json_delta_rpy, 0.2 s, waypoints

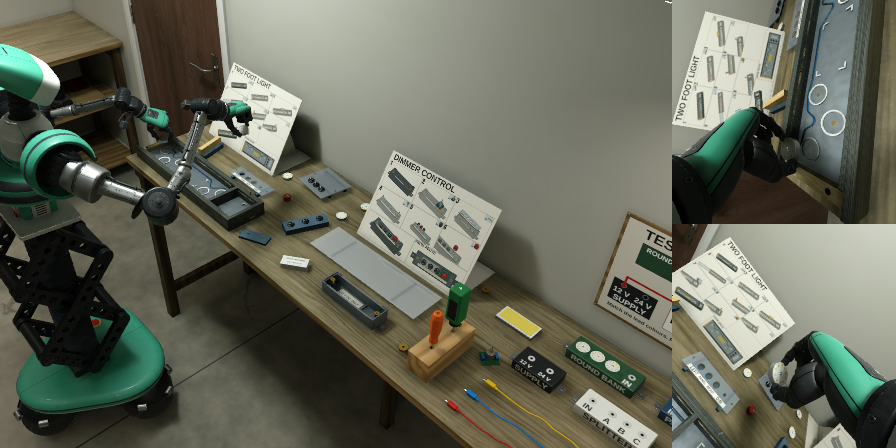R 598 -283 1162, 35 -4 -94, 88 34 32, 20, tips 15 23 124, 15 69 125, 7 45 63, -10 43 56, -22 42 51. L 529 162 954, 25 24 -94, -71 70 0, 19, tips 15 -24 124, 15 -70 125, 7 -45 63, -10 -43 56, -22 -42 51. Base. Camera -426 -1843 2232, 53 57 -62, 74 -67 2

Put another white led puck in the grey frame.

{"right": {"position": {"x": -0.6, "y": 0.2, "z": 0.8}, "rotation": {"roll": -0.1, "pitch": 0.3, "yaw": -0.3}, "grip": 0.04, "thumb": {"thumb_x": 1.4, "thumb_y": 11.2, "thumb_z": -1.8}, "index": {"index_x": 1.6, "index_y": -11.3, "index_z": -2.7}, "middle": {"middle_x": 0.0, "middle_y": -0.7, "middle_z": -0.2}, "ring": {"ring_x": -0.1, "ring_y": 0.3, "ring_z": -0.2}, "little": {"little_x": 0.4, "little_y": 0.0, "little_z": 0.0}}, "left": {"position": {"x": 0.8, "y": 0.1, "z": -37.7}, "rotation": {"roll": -0.4, "pitch": 0.1, "yaw": -0.5}, "grip": 0.04, "thumb": {"thumb_x": 0.6, "thumb_y": -10.5, "thumb_z": -2.3}, "index": {"index_x": 0.7, "index_y": 10.1, "index_z": -1.6}, "middle": {"middle_x": 0.0, "middle_y": 0.0, "middle_z": -0.1}, "ring": {"ring_x": -0.2, "ring_y": 0.2, "ring_z": -0.1}, "little": {"little_x": 0.3, "little_y": 0.0, "little_z": -0.1}}, "base": {"forward": 0.4, "left": -0.6, "turn_left": 0.0}}
